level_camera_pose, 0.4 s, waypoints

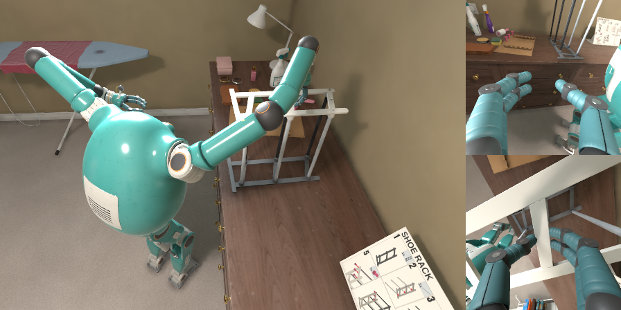R 267 665 950, -4 100 5, 97 5 -22, 17, tips 0 -18 145, 12 15 146, -12 17 147. L -436 907 1191, 95 31 -9, -7 -8 -99, 38, tips 0 28 146, 12 -27 147, -12 -27 147. Base. Camera 1105, 3 72 69, 100 -4 0
R567666487496600505597505478017t500500500i500500500m500500500 L391727548595531491493492401038t500500500i500500500m500500500 B500500500

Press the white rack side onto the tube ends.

R567666487496600506597505478027t500493500i500507500m500507500 Lt500501500
